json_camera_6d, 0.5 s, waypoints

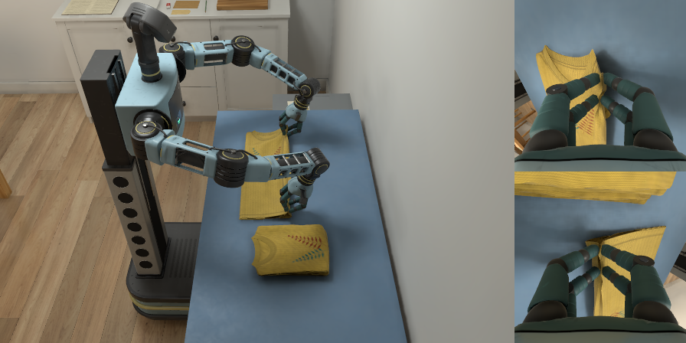R 109 118 1693, -35 68 65, -94 -27 -23, 0, tips 18 -8 129, 19 7 129, -19 9 130, -19 -8 129. L 120 -168 1995, -36 68 65, 93 27 23, 0, tips 19 9 129, 19 -7 128, -19 -9 130, -19 8 129. Base. Camera 1290, -3 -73 -69
{"right": {"position": [0.109, 0.118, 1.693], "rotation": [-0.021, 0.684, -0.729, -0.935, -0.271, -0.227], "gripper": 0.000, "thumb": [0.018, -0.008, 0.129], "index": [0.019, 0.007, 0.129], "middle": [-0.019, 0.009, 0.130], "ring": [-0.019, -0.008, 0.129]}, "left": {"position": [0.120, -0.168, 1.995], "rotation": [0.024, -0.684, 0.729, 0.934, 0.275, 0.227], "gripper": 0.000, "thumb": [0.019, 0.009, 0.129], "index": [0.019, -0.007, 0.128], "middle": [-0.019, -0.009, 0.130], "ring": [-0.019, 0.008, 0.129]}, "base": [0.000, 0.000, 0.000]}

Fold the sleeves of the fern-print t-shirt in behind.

{"right": {"position": [0.121, 0.131, 1.705], "rotation": [-0.021, 0.684, -0.729, -0.924, -0.292, -0.248], "gripper": 0.001, "thumb": [0.019, 0.013, 0.116], "index": [0.019, -0.024, 0.106], "middle": [-0.019, -0.024, 0.106], "ring": [-0.019, 0.024, 0.106]}, "left": {"position": [0.132, -0.155, 2.007], "rotation": [0.024, -0.687, 0.726, 0.925, 0.292, 0.245], "gripper": 0.000, "thumb": [0.019, -0.012, 0.117], "index": [0.019, 0.023, 0.107], "middle": [-0.019, 0.024, 0.106], "ring": [-0.019, -0.024, 0.106]}, "base": [0.000, 0.000, 0.000]}
